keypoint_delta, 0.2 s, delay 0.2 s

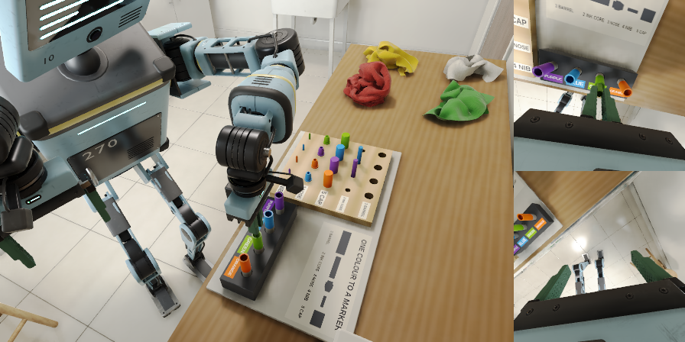R -336 412 303, 0 100 0, -75 0 -66, 110. L -52 558 412, 1 100 0, -42 1 -91, 10. Base. Camera 702, -6 70 71, 100 9 0

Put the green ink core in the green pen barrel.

R500500500 L500521500504500509496500491
